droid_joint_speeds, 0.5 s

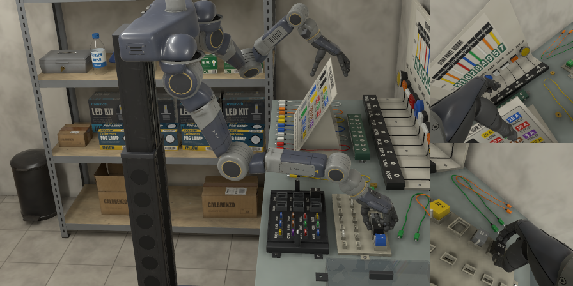R joints -2 31 16 59 3 -51 -16, 637 -244 38, 5 1 -100, 100 1 5, 29, tips 15 24 124, 24 68 126, 7 69 125, -10 40 66, -22 39 59. L joints 56 58 -49 105 46 -98 19, 510 302 322, 0 0 -100, -100 0 0, 96, tips 15 12 123, 21 -106 124, 4 -106 125, -13 -107 122, -28 -104 102. Torso joints 730. Base. Camera 406 -1758 1035, -14 89 -43, 99 13 -5

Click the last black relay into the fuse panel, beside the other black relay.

[0.00, 0.00, 0.00, 0.00, 0.00, 0.00, 0.00, 0.88, 0.004, 0.047, -0.016, -0.004, -0.022, -0.007, -0.001, -0.022, -0.007, 0.000, 0.000, -0.006, 0.002, 0.002, -0.006, 0.00, 0.00, 0.00, 0.00, 0.00, 0.00, 0.00, 0.00, 0.000, 0.000, 0.000, 0.000, 0.000, 0.000, 0.000, 0.000, 0.000, 0.000, 0.000, 0.000, 0.000, 0.000, 0.000, 0.000, 0.000, 0.000, 0.000]
